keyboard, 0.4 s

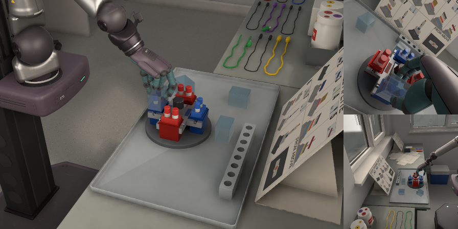R -42 660 1044, 1 100 2, 94 0 -34, 35, tips 15 21 124, 23 71 125, 7 71 125, -10 43 56, -22 42 51. Base. Camera 778, 0 58 82, 100 1 0

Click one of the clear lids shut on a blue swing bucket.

> a4 f14 w2 x15 thumb 0 2 -2 index -1 -1 0 middle 0 -1 0
